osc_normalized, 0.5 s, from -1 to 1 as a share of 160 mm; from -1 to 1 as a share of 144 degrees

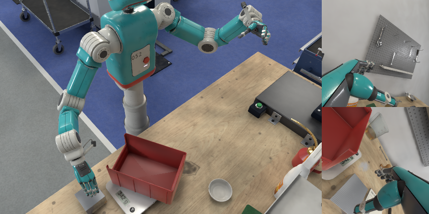R 303 -401 124, 4 -10 -99, 100 -4 4, 63, tips 10 -8 81, 14 69 82, 3 70 82, -9 70 80, -18 67 68. L 391 200 452, 16 -98 -11, -93 -12 -35, 63, tips 10 8 81, 14 -69 82, 3 -70 83, -8 -70 80, -19 -69 68. Camera 725 -478 934, -48 43 -76, 66 75 0

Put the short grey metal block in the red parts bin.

[-0.022, -0.107, -0.271, 0.006, 0.007, 0.016, -1.00, 0.000, 0.000, 0.000, 0.000, 0.000, 0.000, 0.000, 0.000, 0.000, 0.000, 0.000, 0.000, 0.000, 0.000, 0.000, 0.001, -0.001, 0.000, 0.000, 0.000, 0.000, -1.00, 0.000, 0.000, 0.000, 0.000, 0.000, 0.000, 0.000, 0.000, 0.000, 0.000, 0.000, 0.000, 0.000, 0.000, 0.000]
